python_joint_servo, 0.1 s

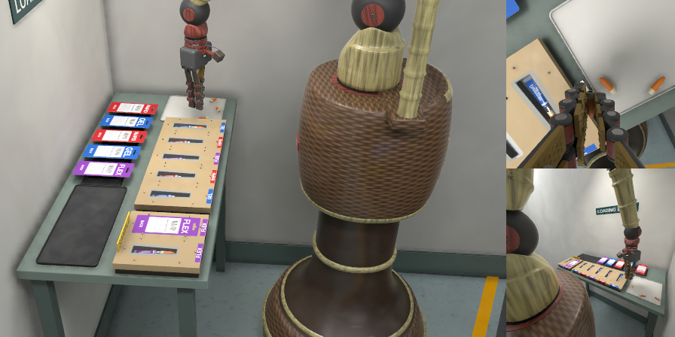R joints 21 18 43 95 -3 24 12, 491 -184 78, 0 -2 -100, -51 -86 2, 9. Torso joints 237. Camera 339 1397 871, -1 -84 -54, -100 -1 3
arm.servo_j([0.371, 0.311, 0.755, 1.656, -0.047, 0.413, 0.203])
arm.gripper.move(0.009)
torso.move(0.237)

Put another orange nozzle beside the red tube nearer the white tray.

arm.servo_j([0.268, 0.279, 0.769, 1.701, -0.006, 0.391, 0.086])
arm.gripper.move(0.008)
